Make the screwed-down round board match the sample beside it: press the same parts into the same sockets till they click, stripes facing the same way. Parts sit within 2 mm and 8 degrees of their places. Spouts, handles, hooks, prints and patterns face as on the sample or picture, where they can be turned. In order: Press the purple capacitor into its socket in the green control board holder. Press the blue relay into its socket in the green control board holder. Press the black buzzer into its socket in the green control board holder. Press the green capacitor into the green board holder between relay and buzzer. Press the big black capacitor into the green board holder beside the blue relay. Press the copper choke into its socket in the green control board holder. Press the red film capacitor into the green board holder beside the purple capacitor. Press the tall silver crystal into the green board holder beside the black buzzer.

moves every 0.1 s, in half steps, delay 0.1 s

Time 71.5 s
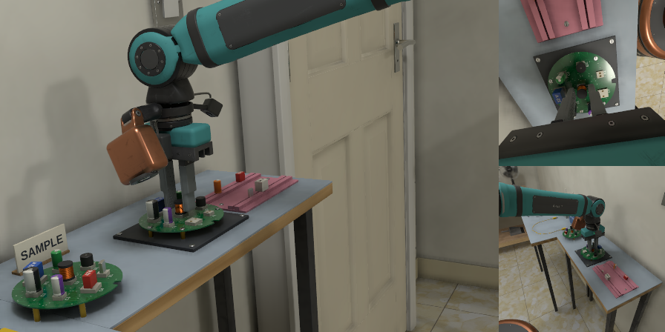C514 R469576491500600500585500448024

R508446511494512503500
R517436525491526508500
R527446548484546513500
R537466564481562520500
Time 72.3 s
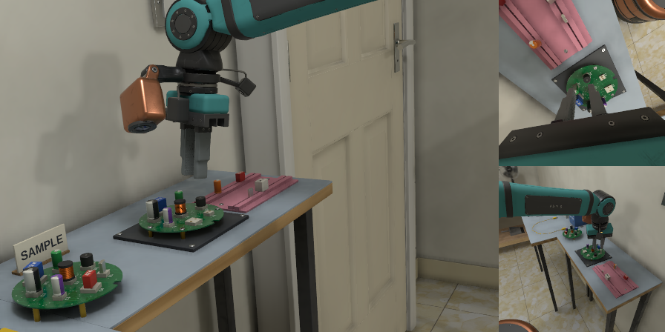C514 R475567503485598490558500418024

R544498589490580532500
R542498592492580534500
R542496594497580535500
R543496596501580536500
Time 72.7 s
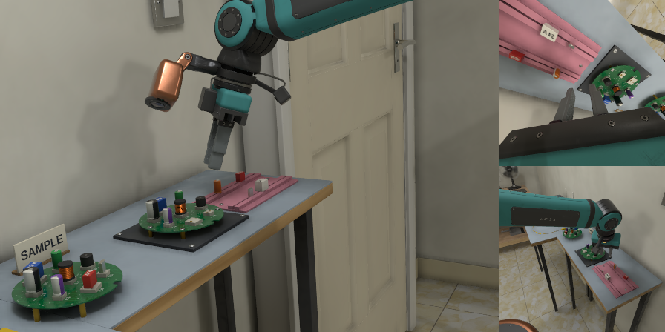C514 R481567517465593493519499402027

R547496595507580535500
R547498595509578535500
R544502591512572530500
R536510583513564526500
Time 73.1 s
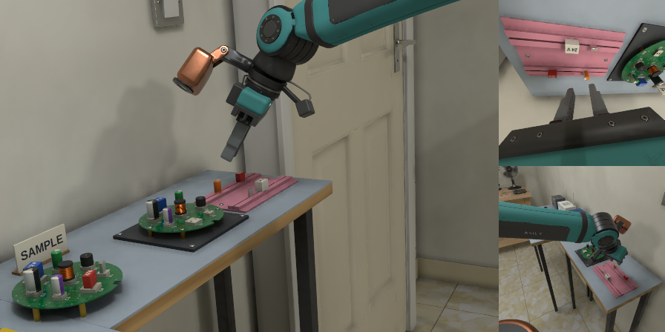C514 R488567532449585512476499403027

R524520561512546518500
R511528535
R501522516505512505500
R499514504
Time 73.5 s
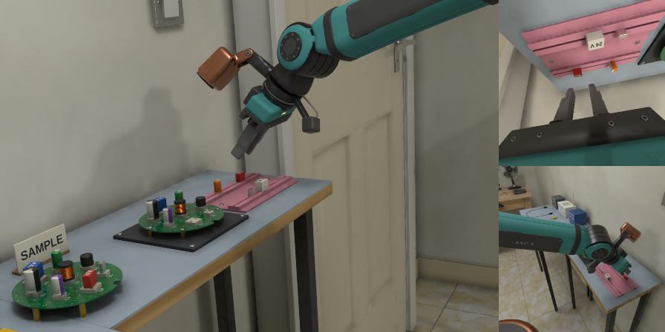C514 R493569543445578532449499414027

hold
hold
hold
hold
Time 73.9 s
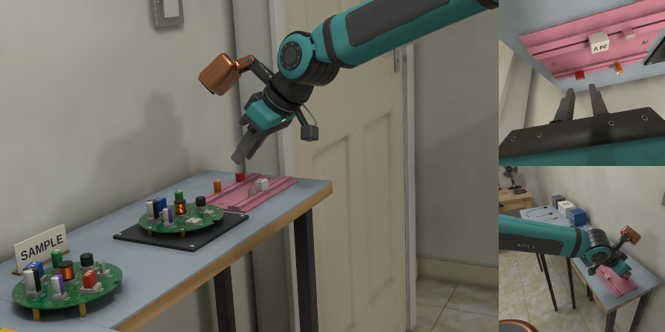C514 R492571544445577534448500415027

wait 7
R500506498
R496518501
R494530501
R493538503
R493538503
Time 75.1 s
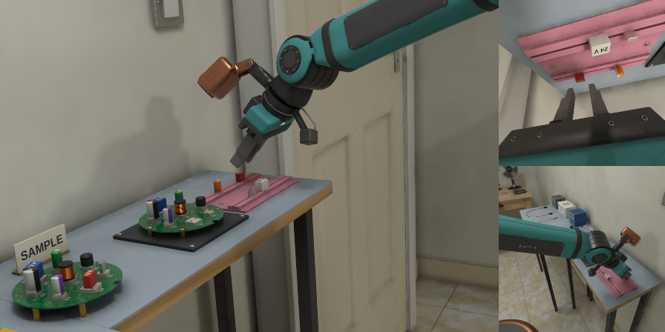C514 R492574544445577534448500415027

R494532503
R496522503
R498510500
hold
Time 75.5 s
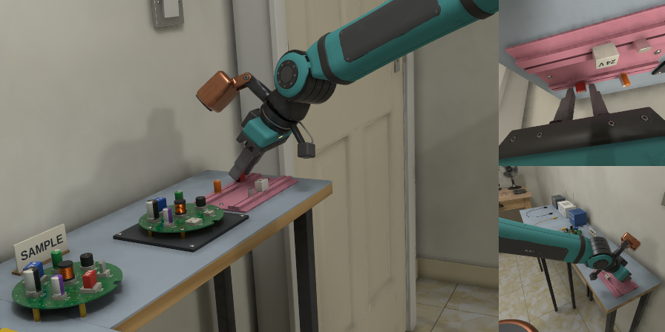C514 R490579545445577534448500415027

R500498498500500500473
R502498498
hold
hold
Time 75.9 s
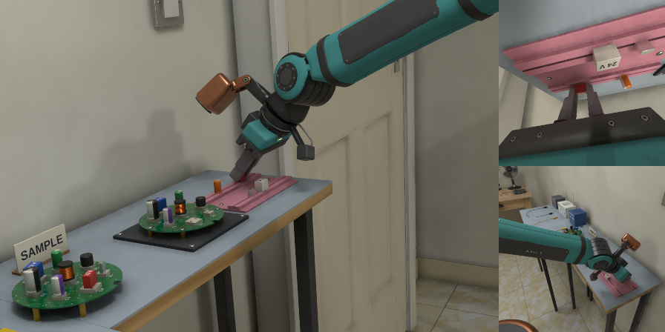C514 R490580545445577534448500415017

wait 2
R502484500
R500466498
R499432494
R497410482
